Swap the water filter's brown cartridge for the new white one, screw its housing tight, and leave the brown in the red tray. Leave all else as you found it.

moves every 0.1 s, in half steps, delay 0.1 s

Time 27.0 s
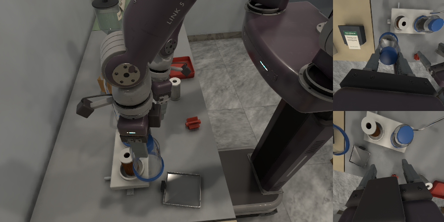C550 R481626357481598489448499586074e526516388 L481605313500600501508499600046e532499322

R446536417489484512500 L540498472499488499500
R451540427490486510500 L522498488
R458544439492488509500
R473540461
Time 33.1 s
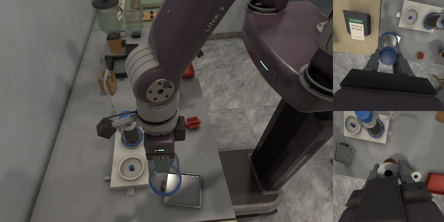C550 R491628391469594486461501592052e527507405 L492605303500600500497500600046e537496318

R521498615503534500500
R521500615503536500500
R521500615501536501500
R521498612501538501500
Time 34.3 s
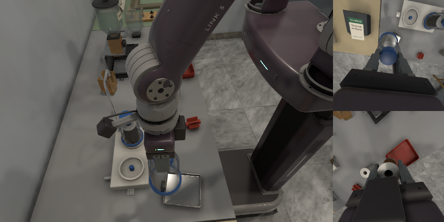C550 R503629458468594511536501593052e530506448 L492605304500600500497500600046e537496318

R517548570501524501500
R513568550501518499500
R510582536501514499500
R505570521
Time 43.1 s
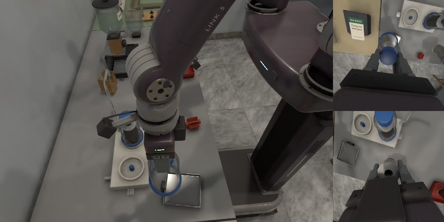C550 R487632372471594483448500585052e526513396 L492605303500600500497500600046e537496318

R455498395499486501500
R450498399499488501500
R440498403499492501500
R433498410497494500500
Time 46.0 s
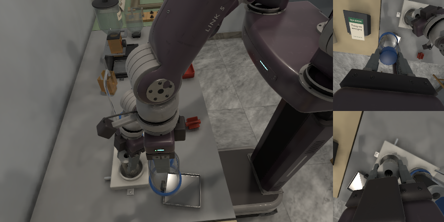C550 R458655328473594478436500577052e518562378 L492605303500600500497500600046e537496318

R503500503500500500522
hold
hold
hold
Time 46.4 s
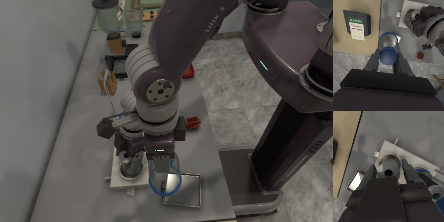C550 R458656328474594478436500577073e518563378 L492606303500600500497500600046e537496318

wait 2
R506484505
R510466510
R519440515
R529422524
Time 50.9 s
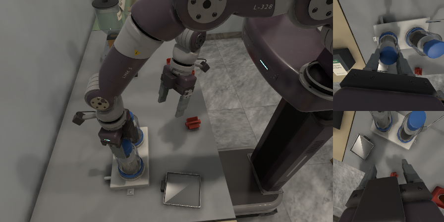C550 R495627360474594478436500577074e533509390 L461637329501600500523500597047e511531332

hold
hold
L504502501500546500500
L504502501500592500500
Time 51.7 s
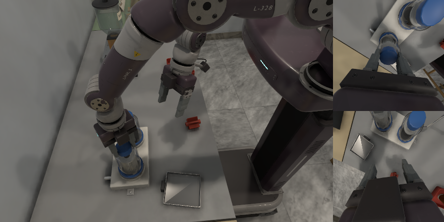C550 R495627360474594478436500577074e533509390 L461638329501600500588499547046e511531331

L503502503499608501500
L503502503499608501500
L503502503499610501500
L503502503499610501500
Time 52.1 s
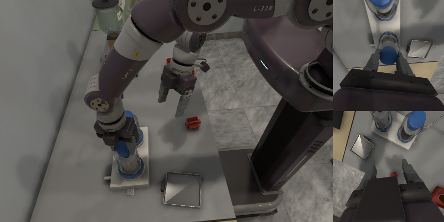C550 R495627360474594478436500577074e533509390 L461638329501600500598499478046e511531331

L503502503500610500500
L503502503500610500500
L503502503500608500500
L503502503500608500500
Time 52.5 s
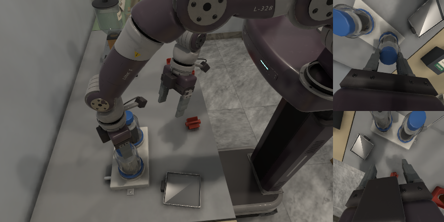C550 R495627360474594478436500577074e533509390 L461638329501600500542500409046e511532331

L503502503500610500500
L503502503500610500500
L503502503500610500500
L503502503499610501500
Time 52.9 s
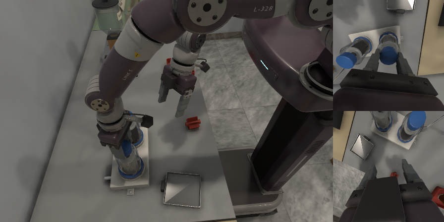C550 R495627360474594478436500577074e533509390 L461638329501600500463501407046e511532331

L503502503499610501500
L503502503497610500500
L503502503497610500500
L503502503499610501500
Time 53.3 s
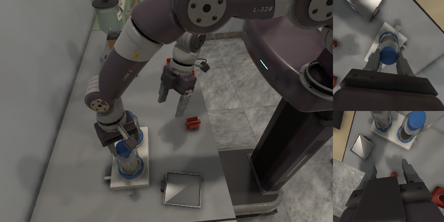C550 R495627360474594478436500577074e533509390 L461638329501600500407501464046e511532331

L503502503499610501500
L503502503499610501500
L503502503500610500500
L503500503500610500500
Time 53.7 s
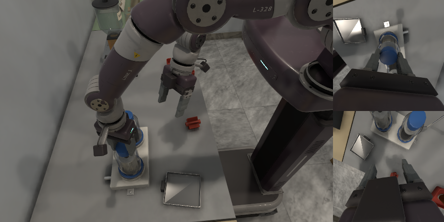C550 R495627360474594478436500577074e533509390 L461638329501600500410501543046e511532332

L503500503500610500500
L503500503500602500500
L503500503500562500500
L503500503500522500500
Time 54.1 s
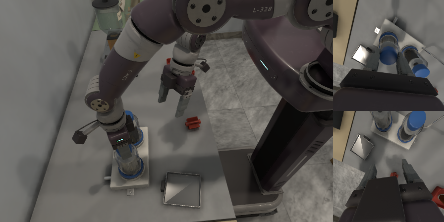C550 R495627360474594478436500577074e533509390 L461638329501600500465500593046e511532331

hold
hold
L501496501
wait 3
L503498503500496500512
L503500503500486500500
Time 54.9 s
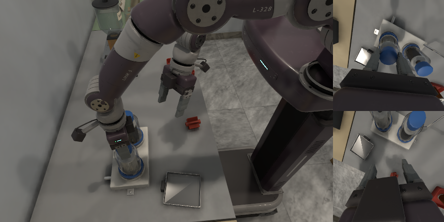C550 R495627360474594478436500577074e533509390 L461638329501600500468500595046e511532331

L504502501500450500500
L504500501500412500500
L503498503500392500500
L501498501500390500500
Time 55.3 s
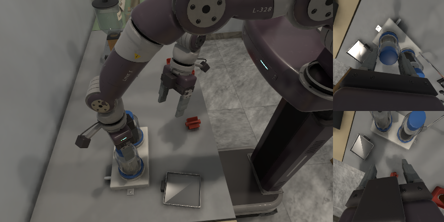C550 R495627360474594478436500577074e533509390 L461639329501600500437501578058e511532331

L501498501500390500500
L501498501500390500500
L501498501500390500500
L503498500500390500500
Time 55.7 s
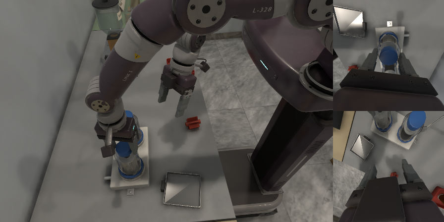C550 R495627360474594478436500577074e533509390 L461639329501600500400501505058e511532331

L504498501500390500500
L503498503500390500500
L501498501500390500500
L501498501500390500500
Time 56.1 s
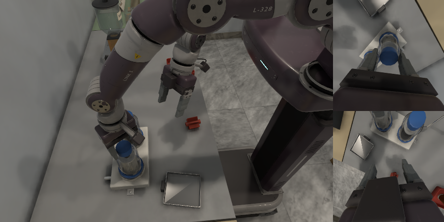C550 R495627360474594478436500577074e533509390 L461639329501600500428501430058e511532331

L501498501500390500500
L501498501500390500500
L501498501500390500500
L504498501500390500500
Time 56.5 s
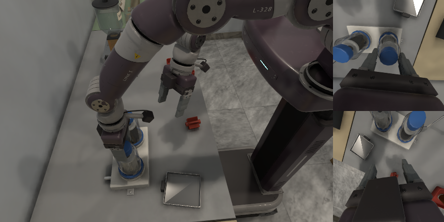C550 R495627360474594478436500577074e533509390 L461639329501600500503500400058e511532332

L504498501500390500500
L501498501500390500500
L501498501501390501500
L501498501500390503500
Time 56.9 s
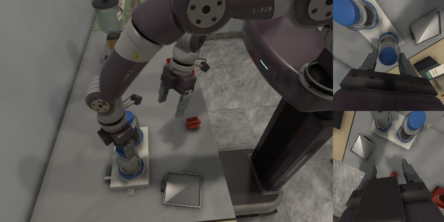C550 R495627360474594478436500577074e533509390 L461639329501600500576499435058e511533332

L501496501500390500500
L501496501500390500500
L501498501500390500500
L503498503500390500500
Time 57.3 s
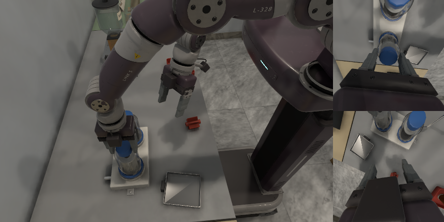C550 R495627360474594478436500577074e533509390 L461639329501600500600499502058e511532331

L503498503500388500500
L503498500499396501500
L503498500499436501500
L501498501500478500460
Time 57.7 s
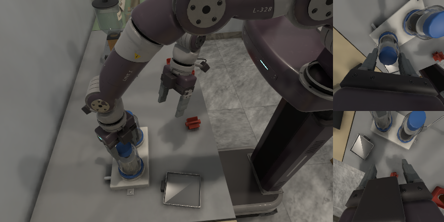C550 R495627360474594478436500577074e533509390 L461639329501600500567499575058e511532332

L501498501500500500460
L501498501500504500460
L503498503500506500490
L503498503500514500490
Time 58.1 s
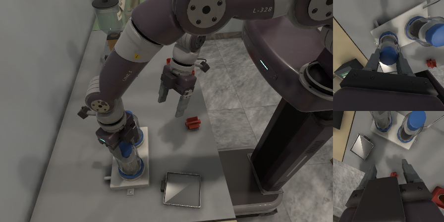C550 R495627360474594478436500577074e533509390 L461639329501600500552500585047e511532331

L503498503500550500490
L503498503500588500500
L503498503500606500500
L503498503500610500500
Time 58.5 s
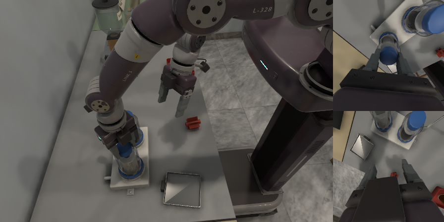C550 R495627359474594478436500577074e533509390 L461639329501600500573500569047e511532331

L503498503500612500500
L503498503500610500500
L503498503500610500500
L503498503500610500500
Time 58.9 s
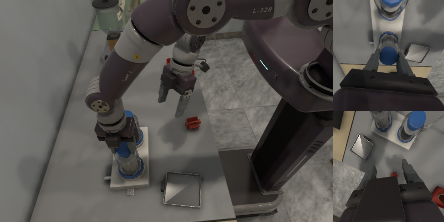C550 R495627359474594478436500577074e533509390 L461639329501600500598499483047e511533331

L503498503500610500500
L503498503500610500500
L503498503499608501500
L503498503499610501500
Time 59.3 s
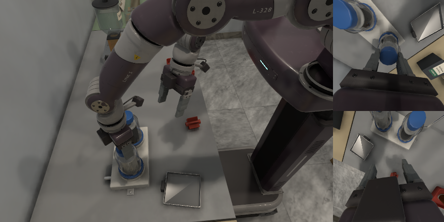C550 R495627360474594478436500577074e533509390 L461639329501600500554500416047e511533331

L503498503499610499500
L504498501499610499500
L504498501499610499500
L504498501497608500500
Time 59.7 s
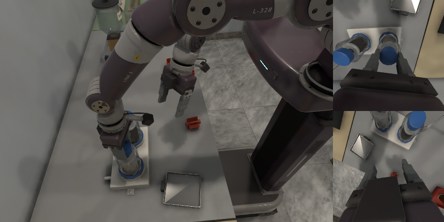C550 R495627360474594478436500577074e533509390 L461639329500600500484500401047e511533331

L504498501499610501500
L504498501499612501500
L504498501497610500500
L504498501497608500500
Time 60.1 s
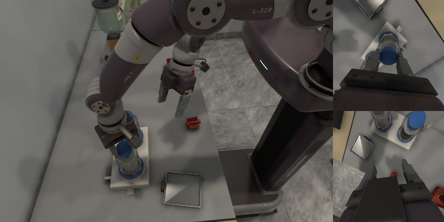C550 R495627360474594478436500577074e533509390 L461639329501600501411501454047e511533331

L504498501499610501500
L503500503499610501500
L503500503499610501500
L503500503500610500500
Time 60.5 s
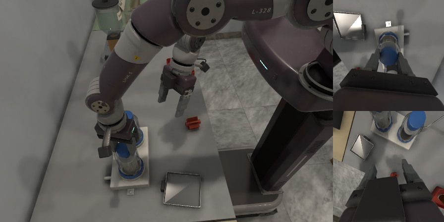C550 R495627360474594478436500577074e533509390 L461640329501600500406501533047e511533332

L503500503500610500500
L503500503500602500500
L503498503500562500500
L503498503500522500500
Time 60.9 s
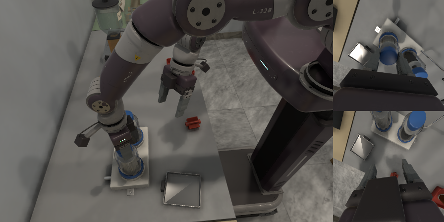C550 R495627359474594478436500577074e533509390 L461640329501600500451501587047e511533332

hold
hold
L503498503500496500511
L503498503500486500500
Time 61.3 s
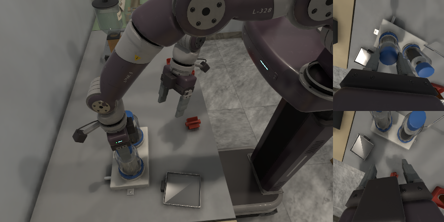C550 R495627359474594478436500577074e533509390 L461640329501600500468500595047e511533332

L503498503500454500500
L501498501500420500500
L500498500500402500500
L500498500500400500500
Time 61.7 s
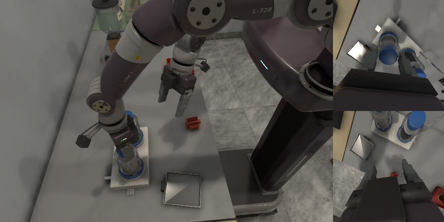C550 R495627360474594478436500577074e533509390 L462640329501600500439501580058e511533332

L501498501500400500500
L504498501500400500500
L504498501500402500500
L501498501500408500500
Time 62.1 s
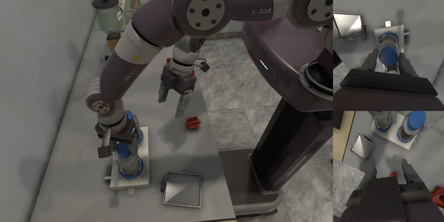C550 R495627360474594478436500577074e533509390 L461640329501600500401501517058e511533331

L501498501499442501500
L501496501499480501460
L501496501500498500460
L504498501501504499460
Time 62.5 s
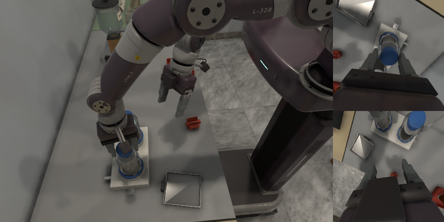C550 R495627360474594478436500577074e533509390 L461640329500600500404500472047e511533332

L504498501500506500490
L504498501500512500490
L504498501500542500490
L504498501500572500500
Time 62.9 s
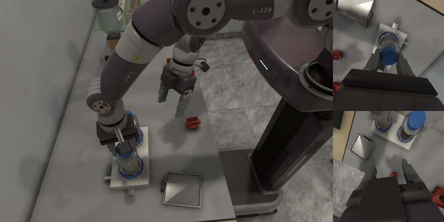C550 R495627360474594478436500577074e533509390 L461640329500600500403500477047e511533332

L504498501499584499500
L504498501499586499500
L503498503499588499500
L503498503499588499500
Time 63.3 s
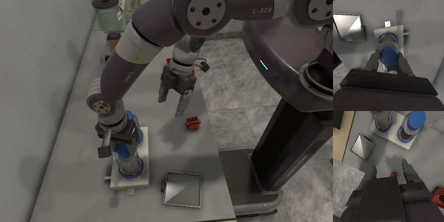C550 R495627360474594478436500577074e533509390 L461640329500600500404500526047e511533331

L503498503499586499500
L503498503499580499500
L503498503499558499500
L503498503499534499500
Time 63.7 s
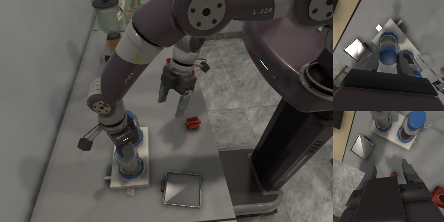C550 R495627359474594478436500577074e533509390 L461640329500600500445500583047e511533331

L503498503499520499500
L503498503499516499500
L503498503499510499500
hold
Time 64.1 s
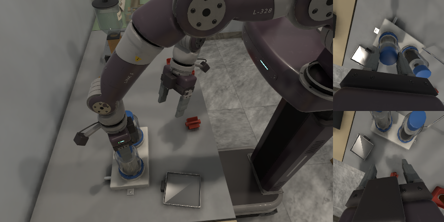C550 R495627359474594478436500577074e533509390 L461640329500600500461500592047e511533331

hold
L503498503499506499500
L503498503499510499500
hold
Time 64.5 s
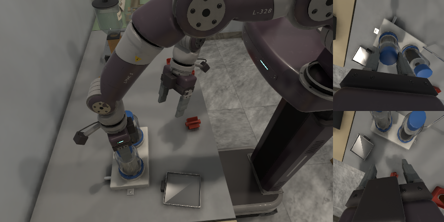C550 R495627360474594478436500577074e533509390 L461640329501600500463500593047e511533331

hold
L501498501500504500523
hold
hold
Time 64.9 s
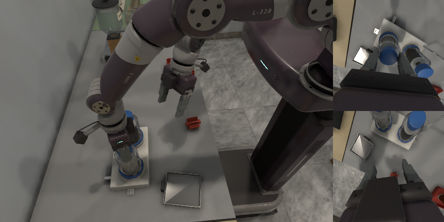C550 R495627360474594478436500577074e533509390 L461640329501600500465500594054e511534331

hold
L501494501
L501484501
L504470501
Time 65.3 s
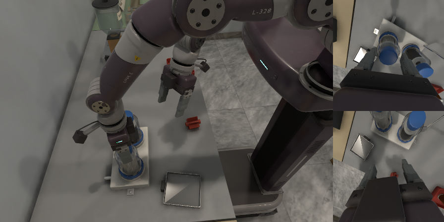C550 R495627360474594478436500577074e533509390 L461639329501600500466500594070e511533331

L506446503
L511428502
L526426502
L547436503
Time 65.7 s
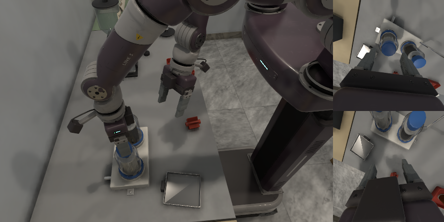C550 R495627360474594478436500577074e533509390 L462630329500600500466500594070e514525332

L565448503
L571460503
L560472504
L540484501
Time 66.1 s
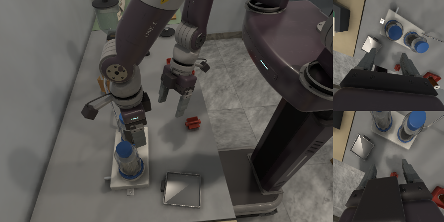C550 R495627360474594478436500577074e533509390 L476617330500600500466500594070e523510332

L520492502
hold
hold
hold
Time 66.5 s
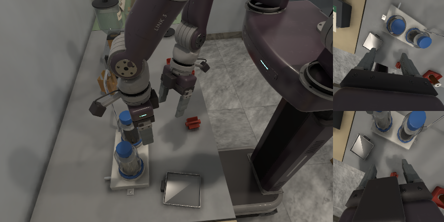C550 R495627360474594478436500577074e533509390 L479616330501600500466500594070e526507332

L504498501
hold
hold
hold
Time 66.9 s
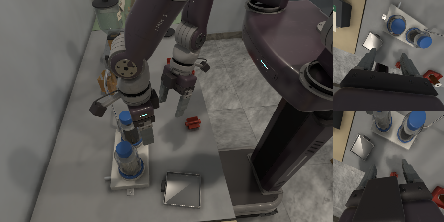C550 R495627360474594478436500577074e533509390 L479616330501600500466500594070e526507332

hold
hold
hold
hold
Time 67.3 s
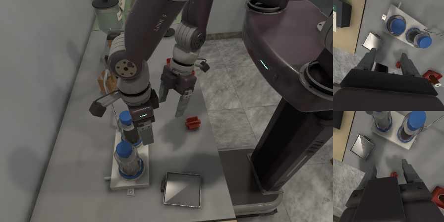C550 R495627360474594478436500577074e533509390 L479616330501600500466500594070e526507332

hold
hold
hold
hold
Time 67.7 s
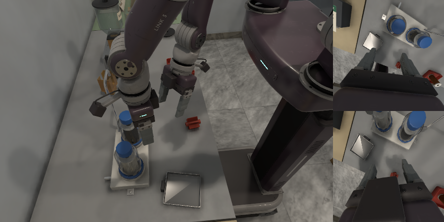C550 R495627360474594478436500577074e533509390 L479616330501600500466500594070e526507332

done
